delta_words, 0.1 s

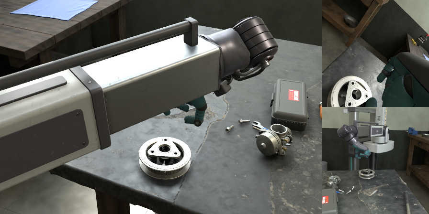R 39 445 636, -7 100 3, -89 -7 45, 15, tips 17 24 104, 17 72 105, 6 36 87, -9 31 78, -18 32 70. Camera 573, 1 55 84, 100 -1 0

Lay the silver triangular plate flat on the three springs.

done
